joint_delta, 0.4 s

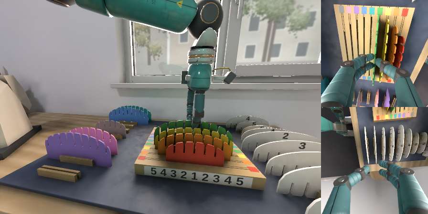R joints 123 100 -75 124 112 -95 52, 398 -304 264, 7 1 -100, 100 1 7, 19, tips 0 -19 145, 12 18 147, -12 18 147. L joints 125 38 -92 94 -82 76 -95, 500 -12 118, 10 2 -100, -99 -7 -10, 1, tips 0 10 145, 12 -8 147, -12 -9 147. Torso joints 400. Base. Head 12 12. Camera 189 19 220, 96 20 -21, 21 -98 0

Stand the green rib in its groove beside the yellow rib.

R500499500500500500501501t500500501i500500500m500500500 L510551512524515519475518t500509500i500490500m500491500
